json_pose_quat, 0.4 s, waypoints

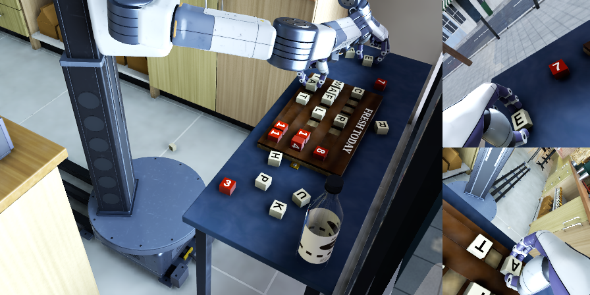R 538 28 801, 14 4 -99, -86 50 -10, 26, tips 16 26 124, 24 67 125, 7 67 125, -11 43 56, -22 42 51. L 753 200 786, 0 0 -100, -96 29 0, 39, tips 15 -20 124, 23 -74 126, 6 -74 125, -10 -40 65, -21 -39 59. Base. Camera 257 -1086 1588, 1 72 -69, 100 1 3
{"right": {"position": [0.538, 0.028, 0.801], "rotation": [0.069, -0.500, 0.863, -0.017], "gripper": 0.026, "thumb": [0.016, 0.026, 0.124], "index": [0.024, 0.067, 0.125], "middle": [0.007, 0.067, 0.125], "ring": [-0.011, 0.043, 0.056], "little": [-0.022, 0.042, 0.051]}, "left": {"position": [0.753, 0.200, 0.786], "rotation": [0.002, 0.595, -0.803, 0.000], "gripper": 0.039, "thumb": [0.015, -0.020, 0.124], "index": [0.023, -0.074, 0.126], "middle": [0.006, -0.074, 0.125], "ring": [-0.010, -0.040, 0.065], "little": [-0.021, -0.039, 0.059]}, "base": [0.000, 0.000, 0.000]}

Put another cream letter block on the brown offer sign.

{"right": {"position": [0.540, 0.028, 0.796], "rotation": [0.013, -0.500, 0.866, -0.004], "gripper": 0.010, "thumb": [0.017, 0.039, 0.121], "index": [0.023, 0.061, 0.124], "middle": [0.006, 0.060, 0.123], "little": [-0.021, 0.041, 0.052]}, "left": {"position": [0.753, 0.200, 0.782], "gripper": 0.038, "little": [-0.022, -0.039, 0.059]}}
